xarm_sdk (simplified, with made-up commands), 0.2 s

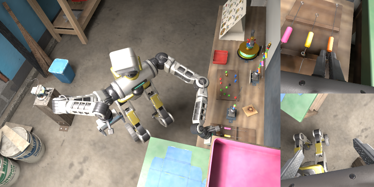R 298 -272 353, 0 0 -100, 0 -100 0, 110. L 633 212 32, 52 48 -70, 68 -74 0, 9. Base. Camera 863 -241 1388, -52 16 -84, 55 82 -19
right.set_servo_cartesian([298.4, -271.9, 353.4, -180.0, 0.0, 0.0])
right.set_gripper_position(850)
left.set_servo_cartesian([632.7, 212.1, 31.8, -179.7, -45.3, 42.2])
left.set_gripper_position(71)
base.move(0.0, 0.0, 0.0)

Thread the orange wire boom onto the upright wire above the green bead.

left.set_servo_cartesian([632.7, 212.0, 32.0, -179.8, -45.3, 42.3])
left.set_gripper_position(47)
